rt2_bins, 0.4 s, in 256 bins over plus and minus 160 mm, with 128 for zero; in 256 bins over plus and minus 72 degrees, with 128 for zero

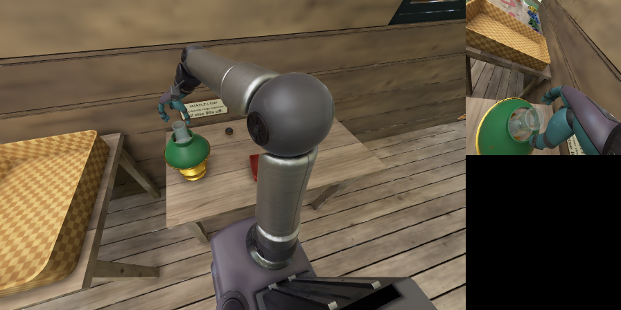R 526 198 347, 0 0 -100, 50 87 0, 73, tips 15 3 125, 23 91 126, 7 91 125, -10 41 63, -22 39 57. Base. Head -17 52. Camera 13 132 730, 59 -18 -79, -29 -96 0

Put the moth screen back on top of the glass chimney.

0 166 84 116 128 128 119 61 128 128 128 128 127 128 128 128 128 128 128 130 128 128 130 128 128 128 128 128
